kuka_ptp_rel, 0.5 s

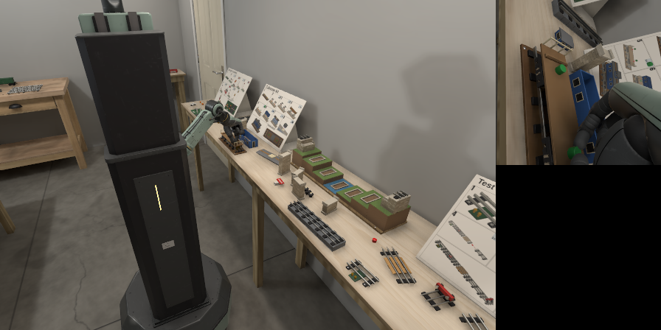R joints 73 5 121 3 -85 -34, 235 -484 48, -23 -25 -94, 71 -70 1, 1, tips 20 40 127, 26 66 131, 8 53 80, -14 50 71. Torso joints 633. Base. Camera -1053 45 692, 79 -36 -50, -42 -91 -1

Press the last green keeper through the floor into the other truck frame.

PTP_REL {A1 -0.15, A2 0.89, A3 0.69, A4 -0.37, A5 -1.89, A6 0.06}
GRIP(7.9)
SET_thumb({thumb_x -0.1, thumb_y -6.6, thumb_z 0.4})
SET_index({index_x -1.6, index_y 8.2, index_z 0.6})
SET_middle({middle_x 0.0, middle_y 0.1, middle_z 1.7})
SET_ring({ring_x 0.0, ring_y -0.4, ring_z 1.4})
